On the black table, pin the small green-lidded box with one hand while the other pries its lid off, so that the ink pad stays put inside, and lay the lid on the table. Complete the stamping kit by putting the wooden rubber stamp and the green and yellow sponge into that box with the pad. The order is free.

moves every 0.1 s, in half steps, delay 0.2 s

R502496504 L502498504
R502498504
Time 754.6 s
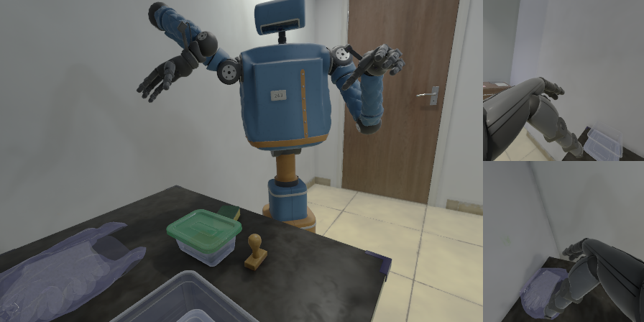C516 R435488428462568438417504556096t517487622i529606624m506607625r482607621e432420492 L578493398428550452471540587096t517513622i529394624m506393625r482393621e633539486

R504508505499502494500
R507522505499506485500
R511534508499510476500
R519548511498514468500e482524495
R528560516498520459500e480530496
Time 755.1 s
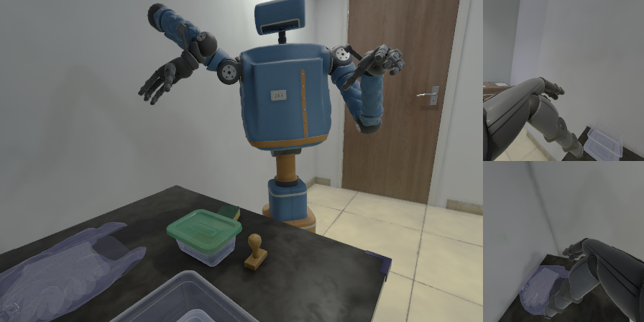C516 R436492428465571439420511559096t517487622i529606624m506607625r482607621e429423492 L578493398428550452471540587096t517513622i529394624m506393625r482393621e633539486

R536570518498526450500e472540498
R546576522499532443500e467552500
R558576523500538436500e466560503 L501496502
R571574523502546430500e461568508
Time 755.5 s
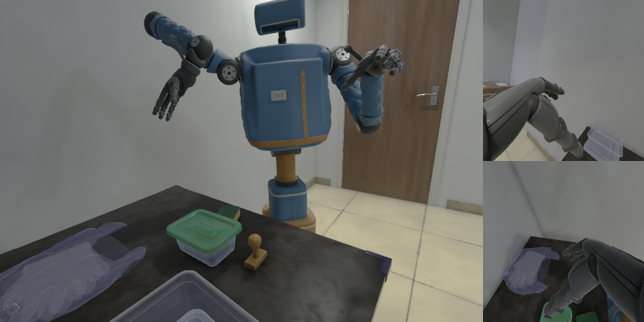C516 R443507431481579442439537570096t517487622i529606623m506607625r482607621e423431492 L578493398428550452471540587096t517513622i529394624m506393625r482393621e633539486

R583564520504554425500e462574509
R590552516506564421500e465580515
R596538511511572417500e468586522
R596522500516578414500
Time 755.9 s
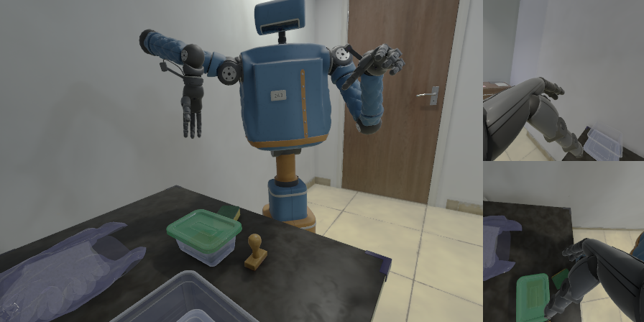C516 R460523435505584447496554584096t517487622i529606623m506607625r482607621e415447494 L578493398428550452471540587096t517513622i529394624m506393625r482393621e633539486

R586504489523582414500
R571488477529586413500
R551478464535590412500
R527472454542592413500e497596548
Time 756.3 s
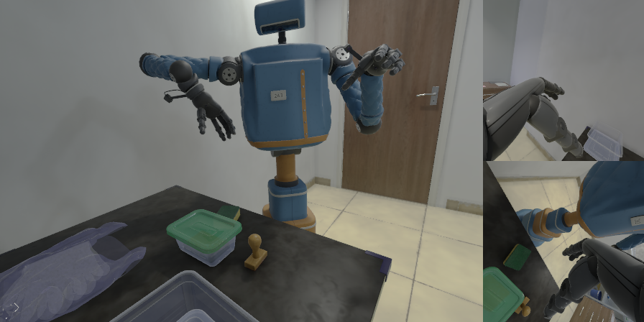C516 R478527435524582449564526573096t517487622i529606623m506607625r482607621e411462499 L578493398428550452471540587096t517513622i529394624m506393625r482393621e633539486

R501472451548590412500e504588554
R478478455555586411500e509582560
R459486462557578412500e514574560
R440496469559572416500e518566560
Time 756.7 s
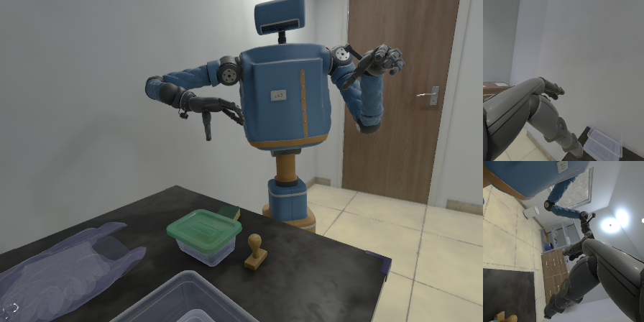C516 R484522424545575452586449501096t517487622i529606623m506607625r482607621e411487513 L578493398428550452471540587096t517513622i529394624m506393625r482393621e633539486

R426508476558566418500e522558563
R414520484553562421500e523550562
R411528494548560425500e527544560
R411536503544554430500e528538558
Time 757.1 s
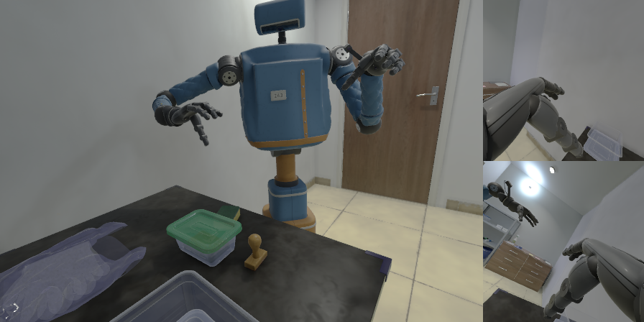C516 R473522417563563454534425443096t517487622i529606623m506607625r482607621e414497523 L578493398428550452471540587096t517513622i529394624m506393625r482393621e633539486

R414540511537548435500e526530550
R421544516533544444500
R431542522529538450500
R443538525522532458500
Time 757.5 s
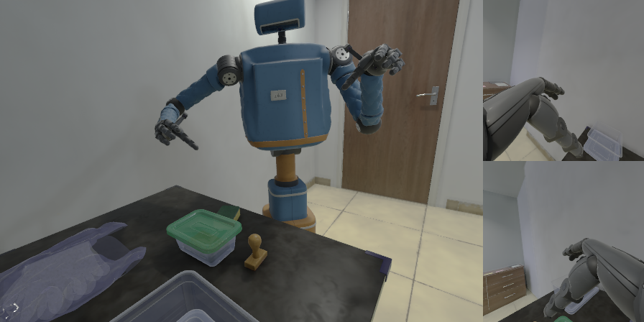C516 R453529417571543444467450420096t517487622i529606623m506607625r482607621e419505536 L578493398428550452471540587096t517513622i529394624m506393625r482393621e633539486

R455532522517526467500
R467522518513520476500
R480512514508512485500
R493504508
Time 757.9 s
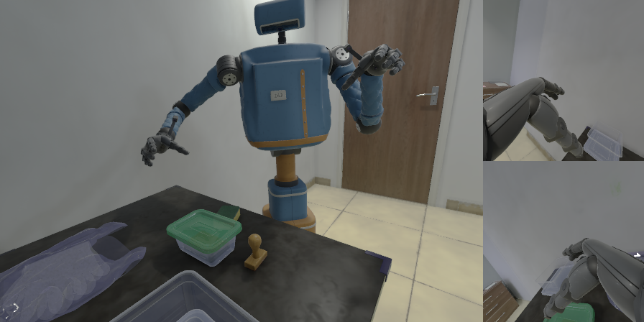C516 R438539421567530432434484427096t517487622i529606623m506607625r482607621e425509545 L578493398428550452471540587096t517513622i529394624m506393625r482393621e633539486

hold
R504498503500500500500
R504496503
hold
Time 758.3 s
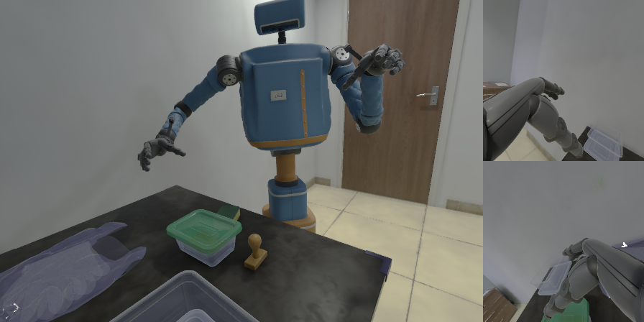C516 R436540422566529431431489429096t517487622i529606623m506607625r482607621e425509546 L578493398428550452471540587096t517513622i529394624m506393625r482393621e633539486

hold
hold
R504494503
R504494505
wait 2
